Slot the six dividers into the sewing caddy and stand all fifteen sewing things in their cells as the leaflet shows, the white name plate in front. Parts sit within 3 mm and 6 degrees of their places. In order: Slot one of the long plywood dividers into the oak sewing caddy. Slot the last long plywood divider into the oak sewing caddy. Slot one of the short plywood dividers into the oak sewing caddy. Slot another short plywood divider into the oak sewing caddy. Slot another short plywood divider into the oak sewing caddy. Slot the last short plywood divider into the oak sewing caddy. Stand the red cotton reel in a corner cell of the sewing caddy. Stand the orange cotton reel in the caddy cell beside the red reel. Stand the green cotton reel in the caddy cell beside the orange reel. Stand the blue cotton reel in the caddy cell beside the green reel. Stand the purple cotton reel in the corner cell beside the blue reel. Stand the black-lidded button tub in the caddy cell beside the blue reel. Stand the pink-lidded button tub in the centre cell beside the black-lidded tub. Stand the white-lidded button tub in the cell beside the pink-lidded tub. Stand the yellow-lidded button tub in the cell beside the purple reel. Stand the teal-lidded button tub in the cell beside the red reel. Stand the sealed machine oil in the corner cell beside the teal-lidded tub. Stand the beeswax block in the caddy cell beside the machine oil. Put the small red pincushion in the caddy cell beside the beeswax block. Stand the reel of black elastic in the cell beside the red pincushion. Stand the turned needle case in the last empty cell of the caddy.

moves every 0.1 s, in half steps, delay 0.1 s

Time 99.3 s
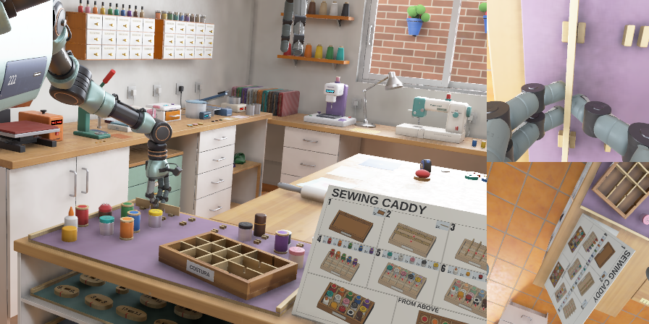C512 R526505538500600500498500600126t500425646i512574647m488574647e456470506 L443636712503600507455508411000t500509644i512492646m488492646e385541663

L517452474
L532452457498498499500
L550456435498494499500
L565460420498488499500
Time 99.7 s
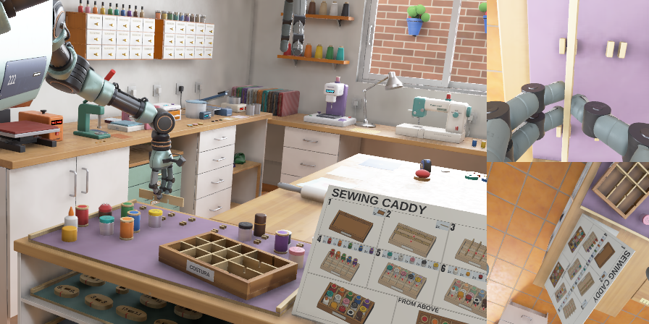C512 R526505538500600500498500600126t500425646i512574647m488574647e456470506 L448627706503600507456508411000t500509644i512492646m488492646e383535666

L569468411500478500500
L572476407501470498500
L572482407501464498500
L572486409499462498500
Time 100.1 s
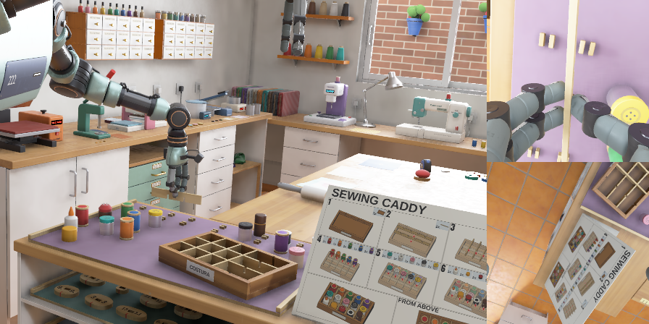C512 R526505538500600500498500600126t500425646i512574647m488574647e456470506 L463622689503600508471508405000t500509644i512492646m488492646e388544661

L570486409499462498500
L565488410501462498500
L562488407501462498500
L560488406501462498500
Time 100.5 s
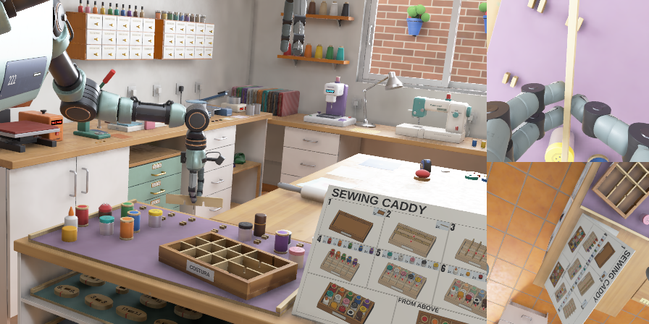C512 R526505538500600500498500600126t500425646i512574647m488574647e456470506 L476620673502600508495508400000t500509644i512492646m488492646e396555653

L559486404501462498500
L557486403501462498500
L552488404501462498500
L551488400501462498500
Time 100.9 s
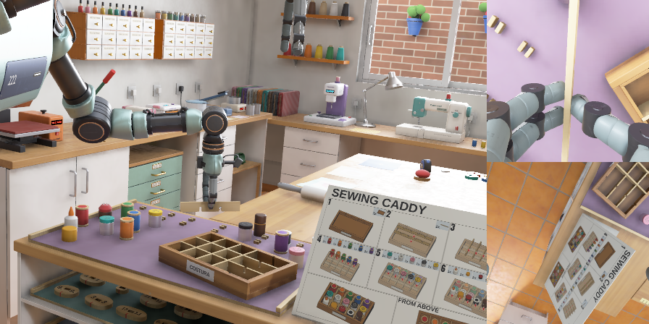C512 R526505538500600500498500600126t500425646i512574647m488574647e456470507 L488618654501600508522508403000t500509644i512492646m488492646e408564638

L548488397501462498500
L547488394502462499500
L545488394502462499500
L543488391501460498500
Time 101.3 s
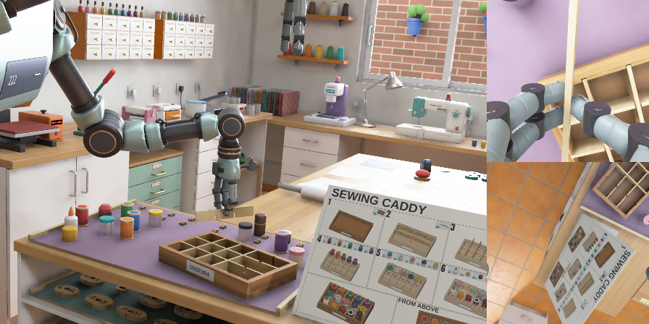C512 R526505538500600500498500600126t500425646i512574647m488574647e456470507 L499616633500600509548508412000t500509644i512492646m488492646e420569620

L541490391501462498500
L541492391501466498500
L542496389502474499500
L541502391502482499500
